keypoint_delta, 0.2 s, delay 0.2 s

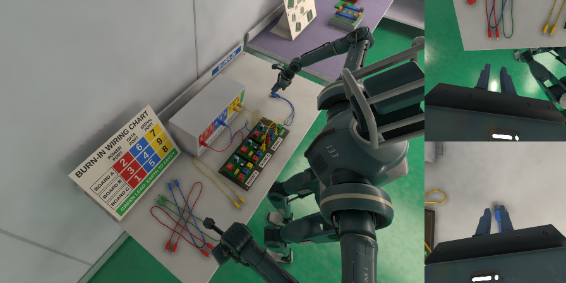R 366 1005 1056, -35 93 8, 23 1 97, 19. L 53 826 153, -6 100 6, 79 1 61, 22. Base. Camera 1055, 1 82 57, 100 -1 0

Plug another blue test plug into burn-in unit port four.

R471526505515506500518505499 B500500500
